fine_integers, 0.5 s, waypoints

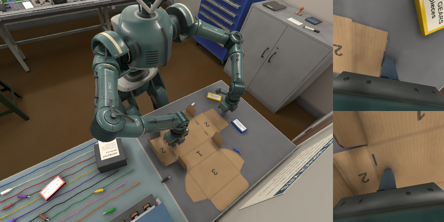R 398 -167 15, 0 -1 -100, 23 97 0, 0. L 479 186 12, 1 0 -100, 23 97 0, 0. Base. Camera 588 -535 813, -35 49 -79, 74 67 9
39790,-16680,1491,3561,31200,-79,0,47945,18609,1211,3589,31092,15,0,0,0,0

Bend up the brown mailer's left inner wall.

39747,-16764,588,3559,31239,-99,35,47635,17190,1477,3580,31115,28,35,4,4,1
